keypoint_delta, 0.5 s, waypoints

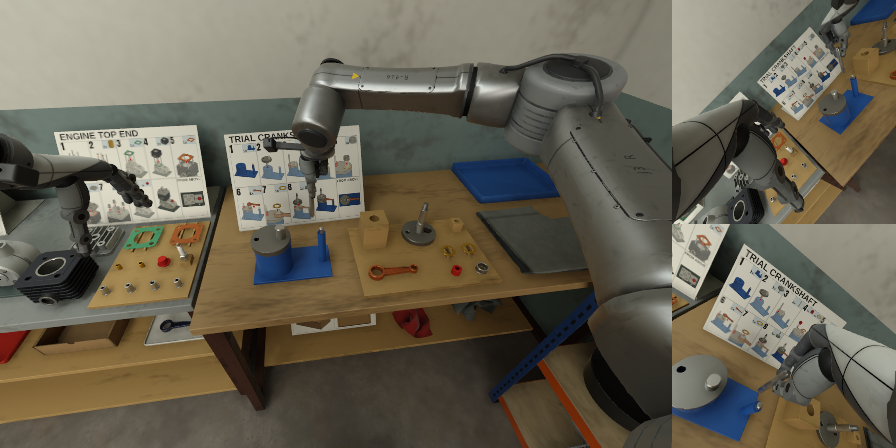R -57 389 564, -1 100 -3, -9 3 100, 1, tips 16 36 134, 19 59 136, 7 48 68, -11 46 60. L -360 307 348, 0 100 0, -15 0 -99, 104, tips 9 10 133, 25 -112 135, 6 -113 135, -11 -113 131. Base. Camera 631, 0 66 75, 100 0 0

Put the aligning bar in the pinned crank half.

R380507471498501504498500495t502514495i502485494m500500500r500499500 L499500500 B500500500
